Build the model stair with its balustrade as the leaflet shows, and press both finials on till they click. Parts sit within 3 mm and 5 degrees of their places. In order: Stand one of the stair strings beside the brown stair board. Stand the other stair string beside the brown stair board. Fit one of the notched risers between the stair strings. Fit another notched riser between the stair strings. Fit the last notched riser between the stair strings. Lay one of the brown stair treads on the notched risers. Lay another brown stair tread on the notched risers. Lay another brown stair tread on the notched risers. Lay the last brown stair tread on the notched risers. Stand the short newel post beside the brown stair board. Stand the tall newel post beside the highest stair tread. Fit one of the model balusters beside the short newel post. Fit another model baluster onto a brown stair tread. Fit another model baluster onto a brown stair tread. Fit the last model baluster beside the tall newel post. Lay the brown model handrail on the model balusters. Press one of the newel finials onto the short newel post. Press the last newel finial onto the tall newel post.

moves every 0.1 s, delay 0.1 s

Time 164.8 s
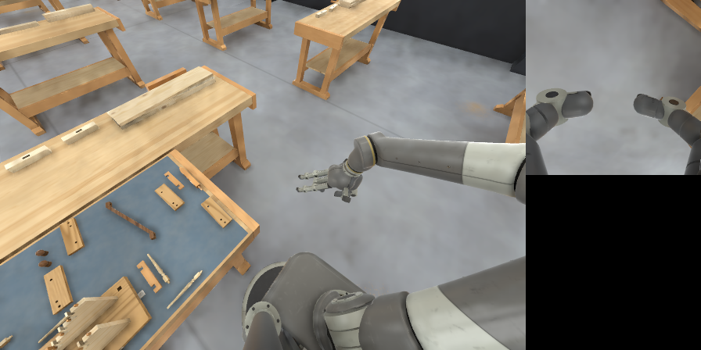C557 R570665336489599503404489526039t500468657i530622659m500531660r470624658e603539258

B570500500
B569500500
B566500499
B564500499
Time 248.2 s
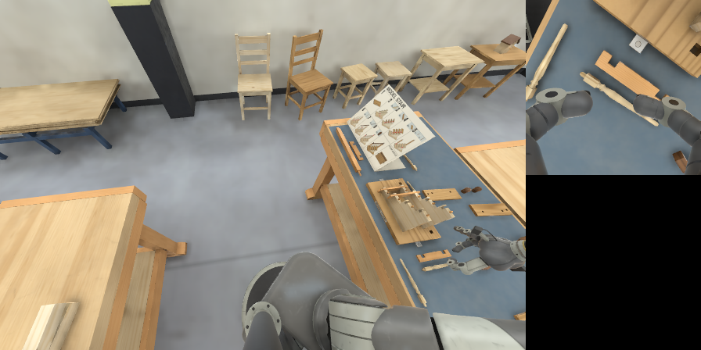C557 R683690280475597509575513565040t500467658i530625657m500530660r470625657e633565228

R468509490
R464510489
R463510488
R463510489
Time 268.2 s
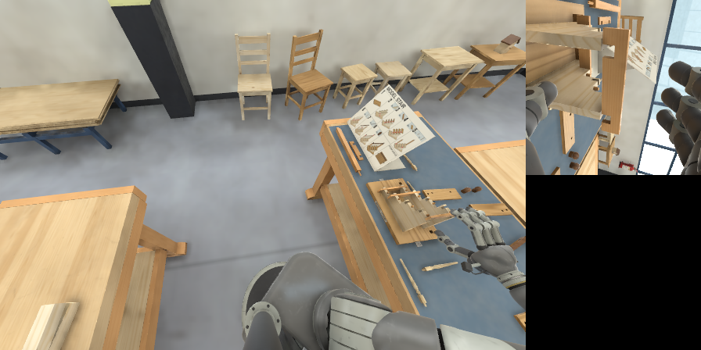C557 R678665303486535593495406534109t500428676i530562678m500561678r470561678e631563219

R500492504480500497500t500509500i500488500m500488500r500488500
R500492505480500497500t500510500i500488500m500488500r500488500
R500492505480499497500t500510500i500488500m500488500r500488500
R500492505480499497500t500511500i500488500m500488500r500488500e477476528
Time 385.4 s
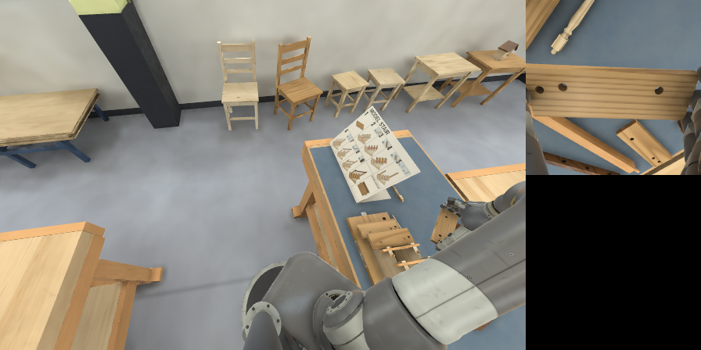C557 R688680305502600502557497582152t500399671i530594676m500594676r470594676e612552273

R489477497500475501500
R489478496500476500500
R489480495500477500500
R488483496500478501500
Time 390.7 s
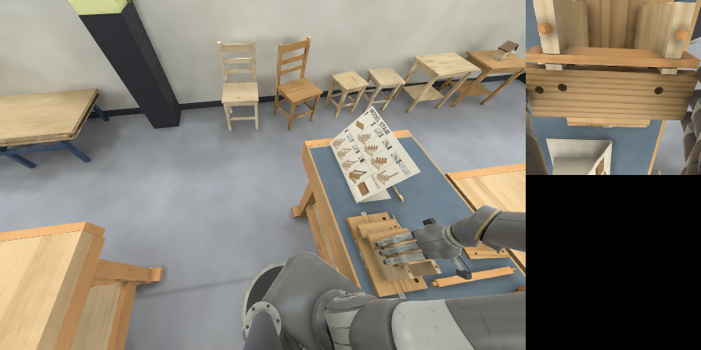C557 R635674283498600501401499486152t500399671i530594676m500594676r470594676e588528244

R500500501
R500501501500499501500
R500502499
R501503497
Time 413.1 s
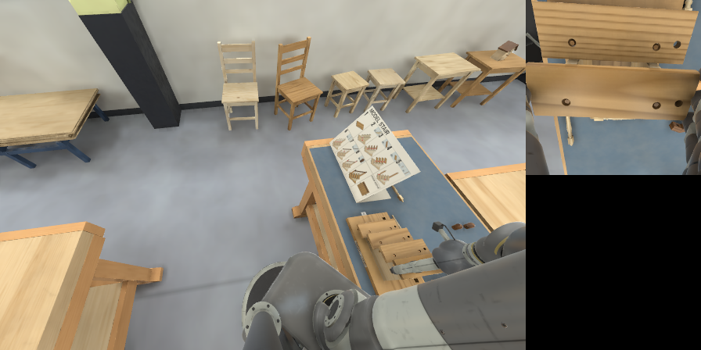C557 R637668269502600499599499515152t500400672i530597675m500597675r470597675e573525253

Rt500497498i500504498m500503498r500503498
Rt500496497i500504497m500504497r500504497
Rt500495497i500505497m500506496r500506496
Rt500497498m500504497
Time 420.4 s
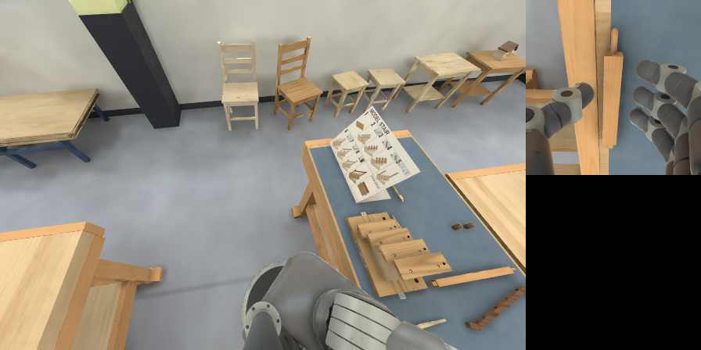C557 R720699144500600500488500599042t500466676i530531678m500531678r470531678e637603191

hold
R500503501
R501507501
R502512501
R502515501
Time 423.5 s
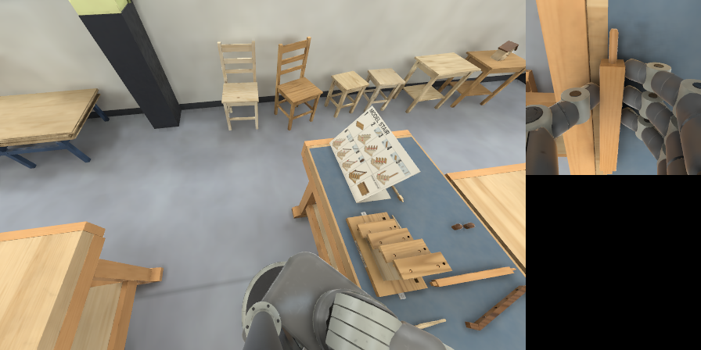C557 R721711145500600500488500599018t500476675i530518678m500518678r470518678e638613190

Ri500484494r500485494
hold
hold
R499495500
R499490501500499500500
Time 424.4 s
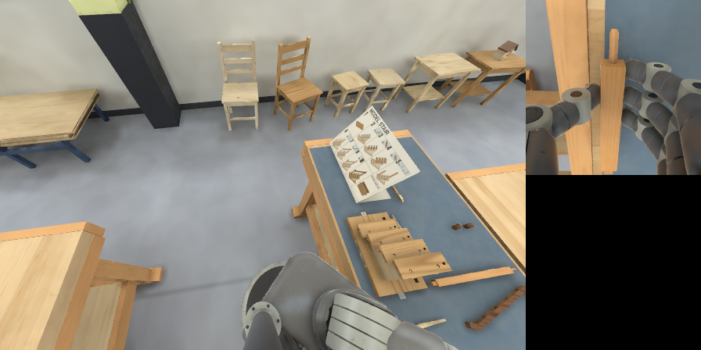C557 R720700149497600498484501599018t500477675i530518678m500518677r470518678e639602194

R490460537494492511500
R487460545493490514500
R484458549492488515500
R482456550491487515500e502469552
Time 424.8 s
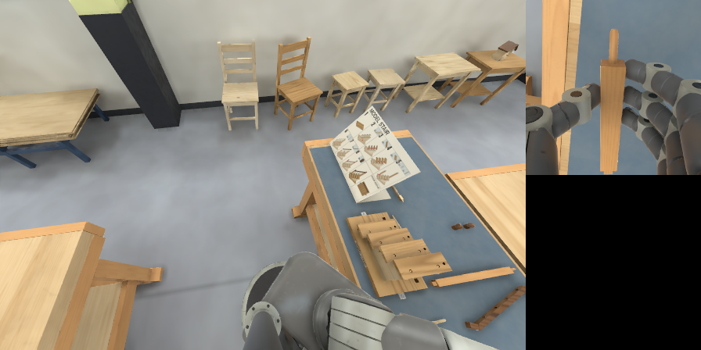C557 R714682166480597486469507595018t500477675i530518678m500518677r470518678e640586211

R481454548490487515500
R481453547489486515500
R480455545487485514500
R480458544486485514500
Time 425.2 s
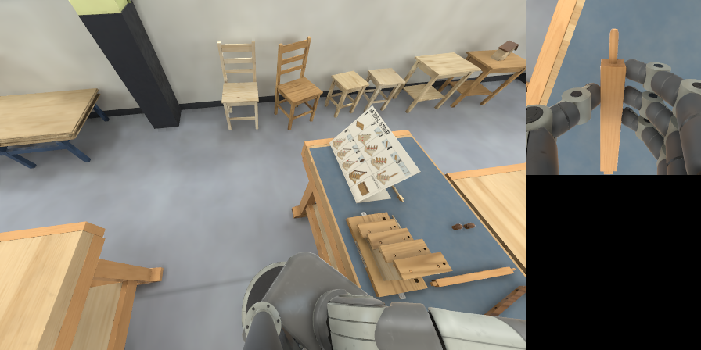C557 R706662186467588465447514584018t500477675i530518678m500518677r470518678e637571234

R480464542486484513500
R481471541485483512500
R482478540485482511500
R484482540484482510500
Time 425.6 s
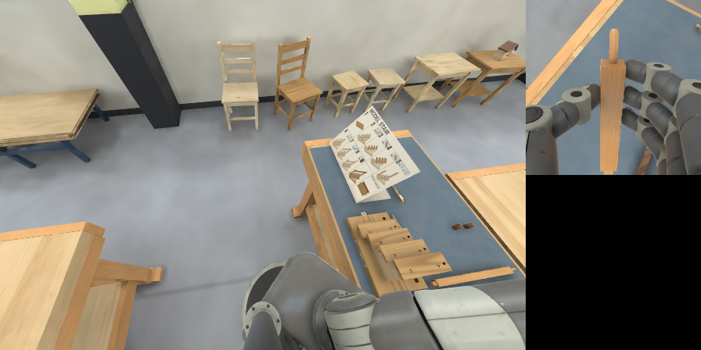C557 R697648204467572439425519563018t500477675i530518678m500518677r470518678e629562254

R485484539484481508500
R486484538484480507500
R488482538484479506500
R489482539485479505500
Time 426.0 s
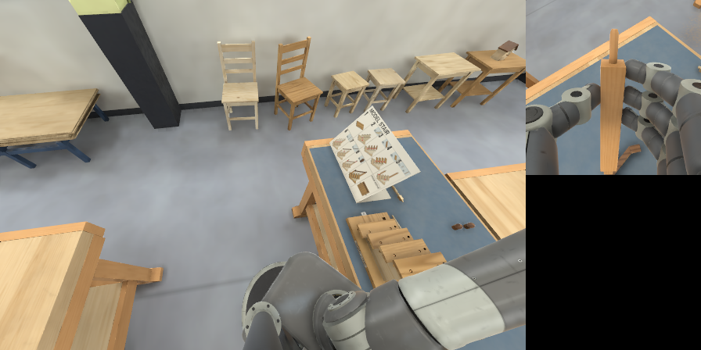C557 R692640220484552416408522532018t500477675i530518678m500518677r470518678e617556271

R490482540485479503500
R491482540485478502500
R491481543486477502500
R490481545487476501500
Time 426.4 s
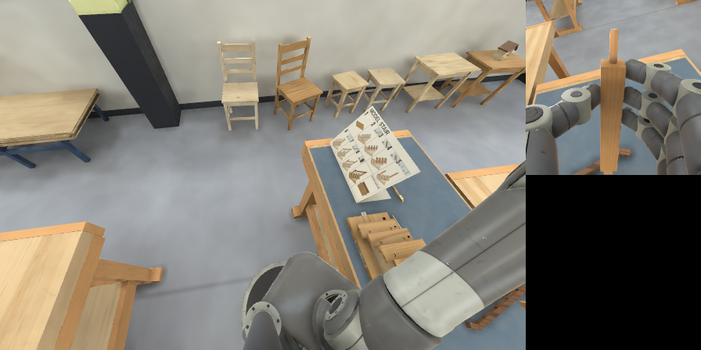C557 R688632238513532406403522494018t500477675i530518678m500518677r470518678e602551283

R490482545488476500500
R490484545489477499500
R489487545490477499500t500525489i500483493m500484494r500484494
R487491546490477499500
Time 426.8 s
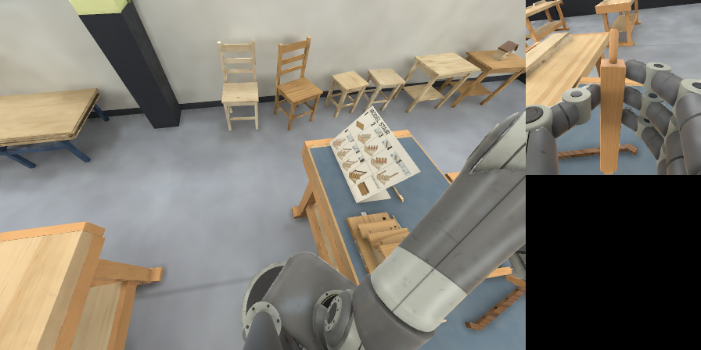C557 R685624258547517414412518456018t500477675i530518678m500518677r470518678e586545288

R484498547491477498500e474494507
R483505549492476498500
R481516549493476498500
R478525548493476499500
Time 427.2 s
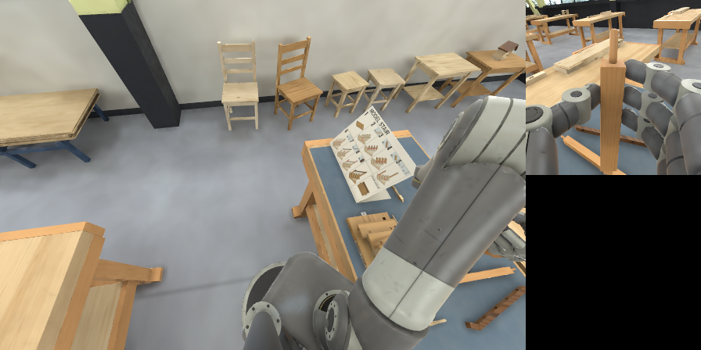C557 R678626281576506435435513425018t500477675i530518678m500518677r470518678e575544293

R475530547494476499500
R473533546495476499500
R471536543496477499500e485519523
R469537541496478500500e486521523
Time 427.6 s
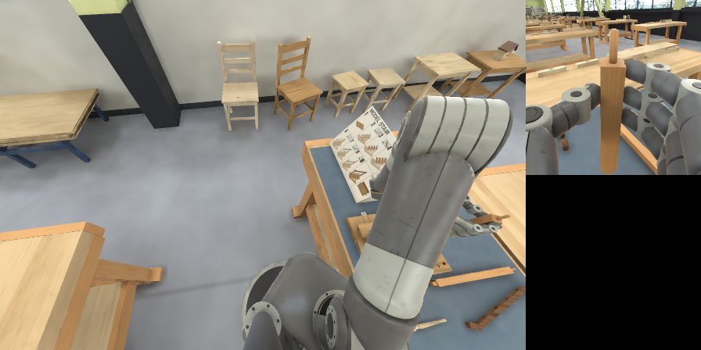C557 R666641302594500466466507406018t500477675i530518678m500518677r470518678e567551302

R468536538497479500500e483522523
R467534535498480500500e482523522
R469533530498482501500
R472532526498484501500
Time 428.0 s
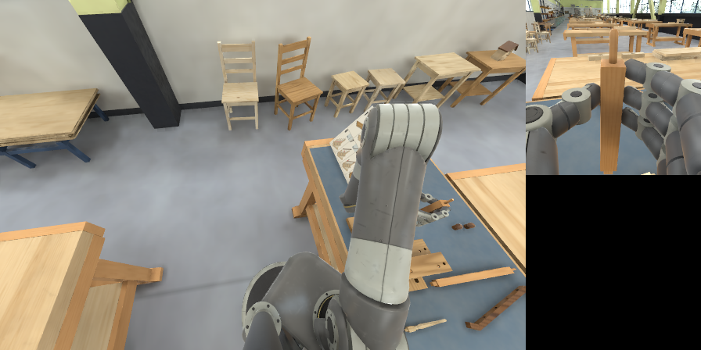C557 R652656318600500496496503400018t500477675i530518678m500518677r470518678e560561312

R478531519498487500500
R483530514499490500500
R490527508499494501500
R496521502499497501500e503519509
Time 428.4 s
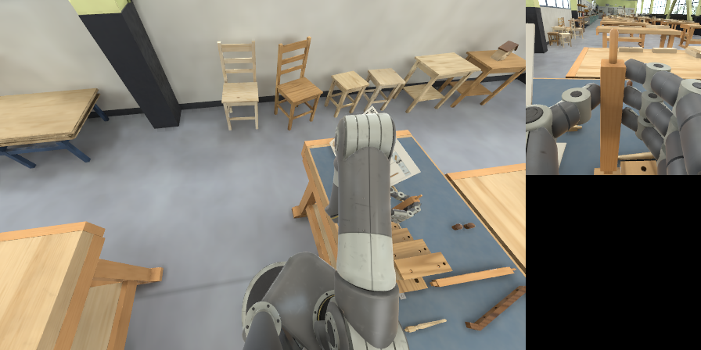C557 R644670325599500512512501401018t500477675i530518678m500518677r470518678e554573320

R499514499
R500509499
hold
hold
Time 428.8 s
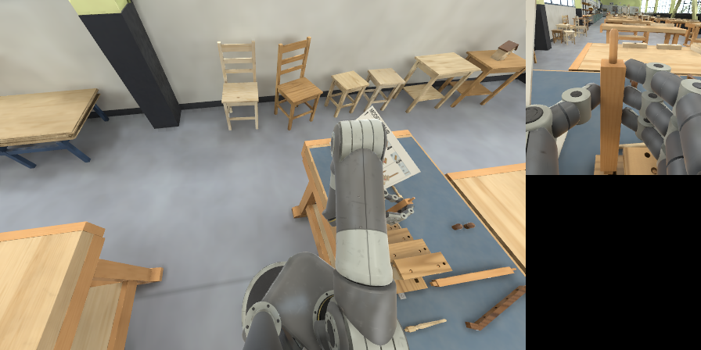C557 R644674325599500512512501401018t500477675i530518678m500518677r470518678e555577322

hold
hold
hold
R499501502499500497500
R497502503497501495500
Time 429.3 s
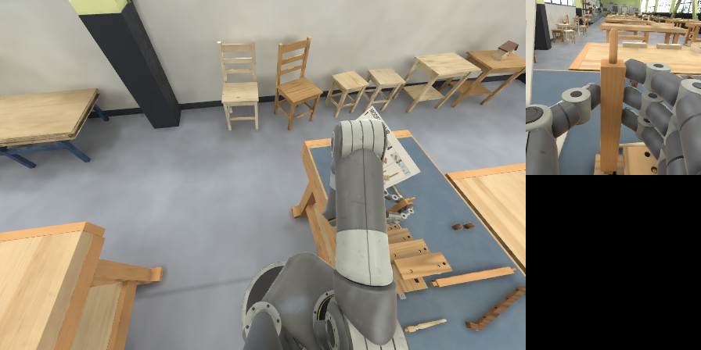C557 R644674325599500512512500401018t500477675i530518678m500518677r470518678e555578323

R496503503496501494500
R497502502496501494500
R496503502496500494500
R495503503496500494500
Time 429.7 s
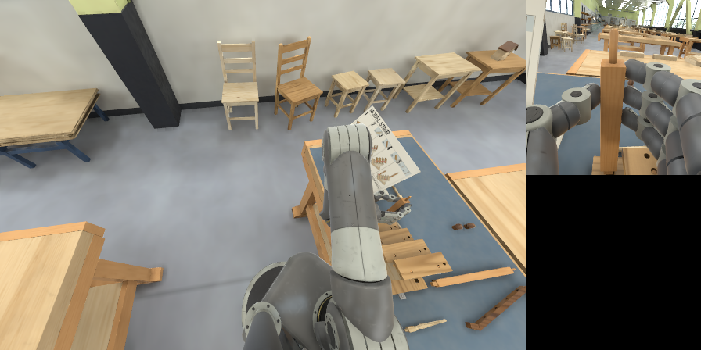C557 R642675326599492512511493401018t500477675i530518678m500518677r470518678e550586326

R494504503496500494500
R494504503496500495500
R497503501498500497500
R499503500
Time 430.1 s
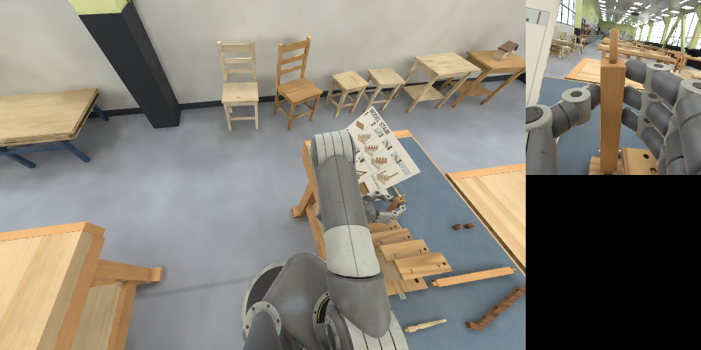C557 R640677328598485512510486401018t500477675i530518678m500518677r470518678e546592327

R501503500
R501503500
hold
hold
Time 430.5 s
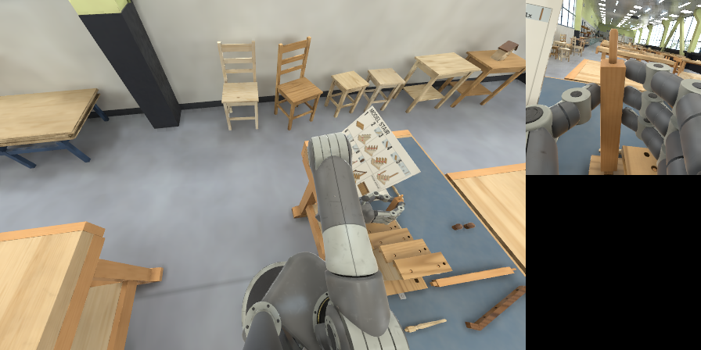C557 R640678328598484512510487401018t500477675i530518678m500518677r470518678e546594328

R500501500
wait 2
R500501500499500500500
hold
R498501501499500501500
R496501503
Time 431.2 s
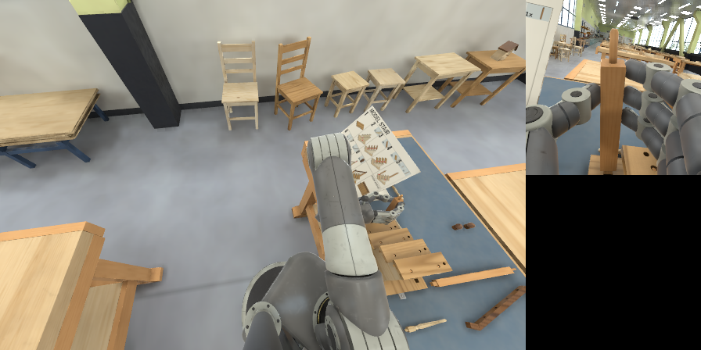C557 R640678328598484512510486402018t500477675i530518678m500518677r470518678e545594328

R494501504
R494500504
R494500504
R494500504t500525490r500482493e501497499
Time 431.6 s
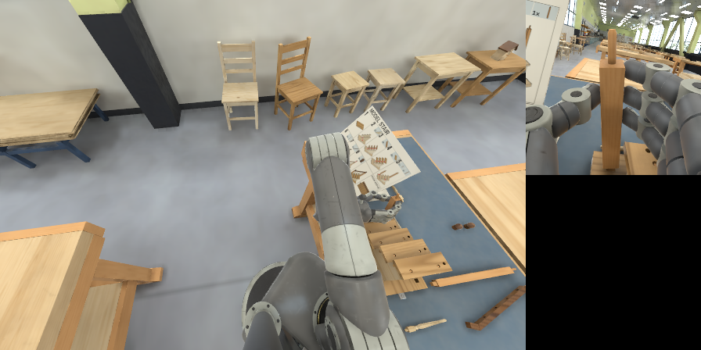C557 R637678329598484512510485402018t500477675i530517677m500518677r470519678e543594328

R497499502502500502500
R502499499504500504500
R507499495505500506500i500486495r500481492
R511499492506500508500
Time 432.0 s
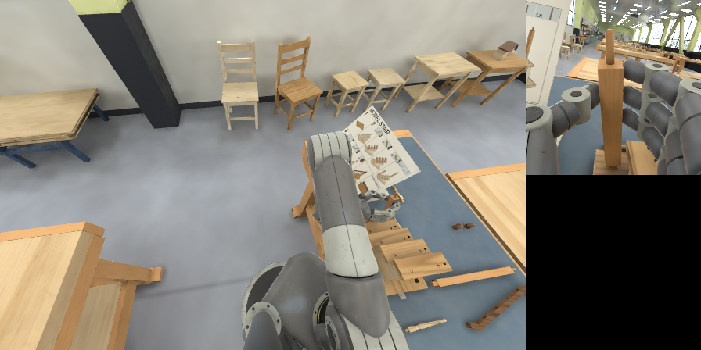C557 R638677329598487512510488401018t500476675i530516677m500518677r470519679e547590327

R512499491507500509500
R512499491506500508500
R511499492505500507500
R510499492504500506500
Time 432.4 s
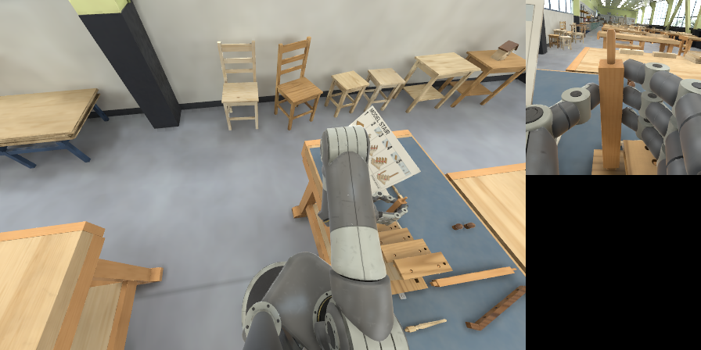C557 R643677325599497511511497401018t500476675i530516677m500517677r470518678e554582324

R507500495
R503500498501500501500
hold
hold
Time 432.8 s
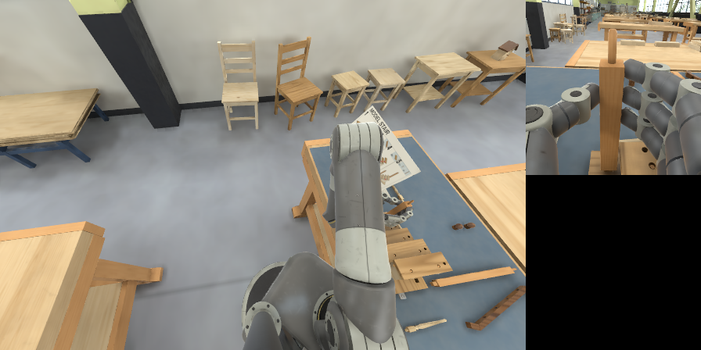C557 R645677324599501511511501401018t500476675i530517678m500517677r470518678e556580323

R500501499
R500503499
R500504500501500499500
R501504500
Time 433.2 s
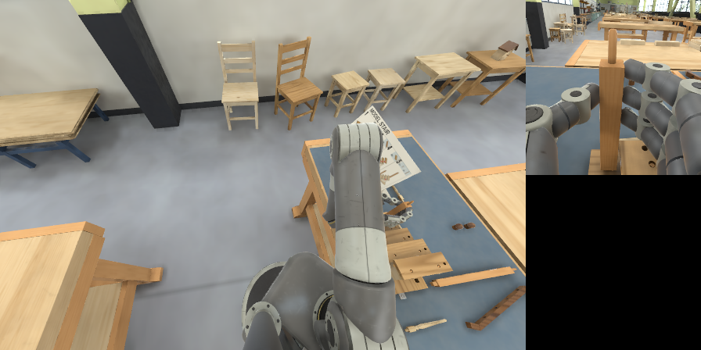C557 R645679323599500511511501401018t500476675i530517678m500517677r470518678e556582324

R501503500
R500503500
hold
hold
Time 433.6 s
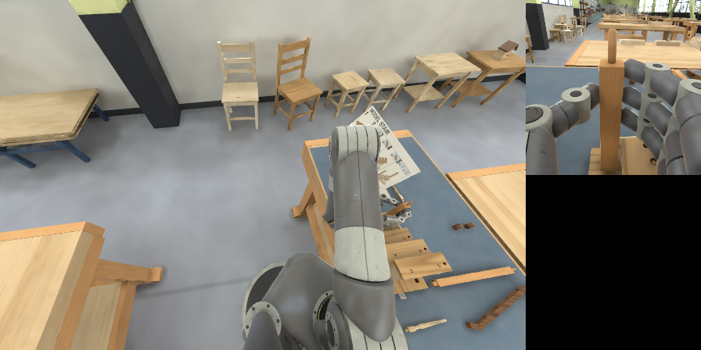C557 R645680323599500511511501401018t500476675i530517678m500517677r470518678e556583324

hold
Rt500513495i500492497m500492497r500492497
Rt500501500i500499500m500499500r500499500
Rt500498500i500501500m500501500r500501500
Rt500498500i500503500m500503500r500503500
Rt500497500i500504500m500504500r500504500
Rt500493500i500511500m500511500r500511500
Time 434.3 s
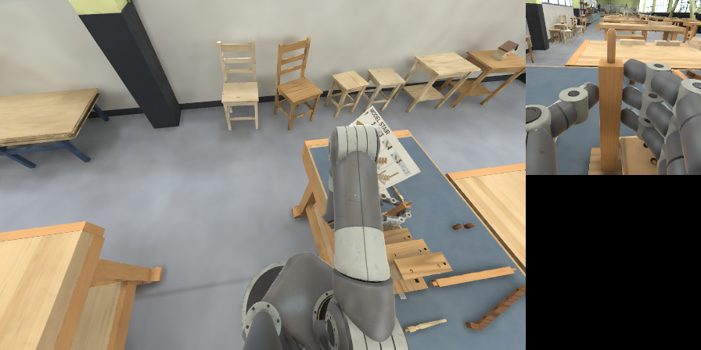C557 R645680323599500511511501401023t500473676i530519678m500520678r470520678e556583325

Rt500492500i500511500
Rt500496500
hold
hold
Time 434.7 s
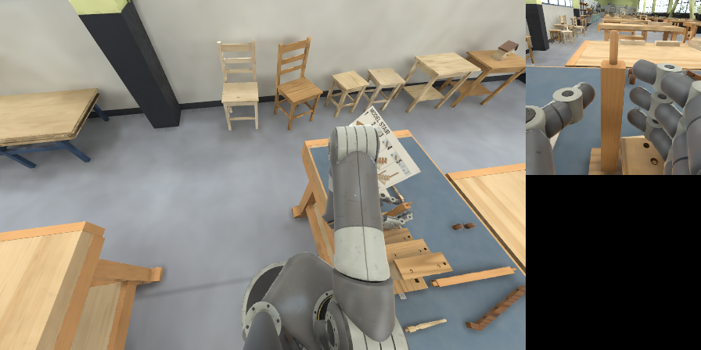C557 R645680323599500511511501401039t500467676i530530678m500529678r470530678e556584325

Rm500501500
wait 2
R496500499t500499500i500501500m500501500r500501500
R492500498e500497500
R487497497501501501500m500501500
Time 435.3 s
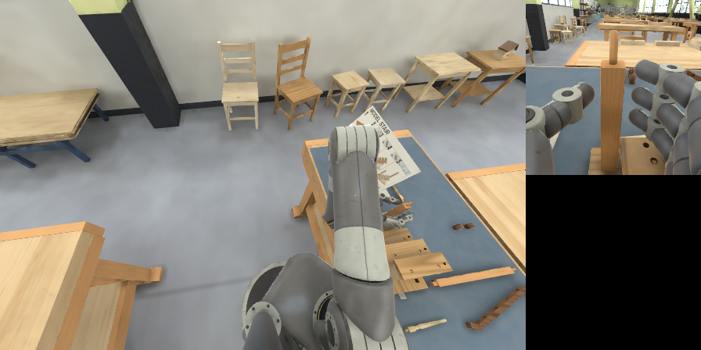C557 R644680323599500511511501401041t500467676i530531678m500531678r470531678e556583324

R486492495503502501500
R487484493505503500500
R491474491508506500500
R500462487512509501500
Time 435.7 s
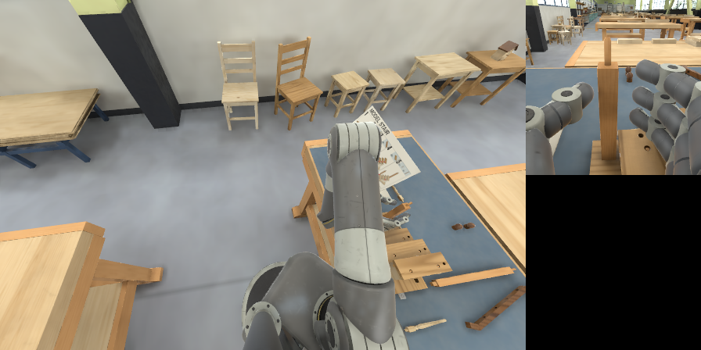C557 R638675320600500507507507401042t500466676i530531678m500531678r470531678e554575321

R508451484515511501500e513449470
R514444482517513500500e516444461
R516441480519514500500
R516439479520514499500
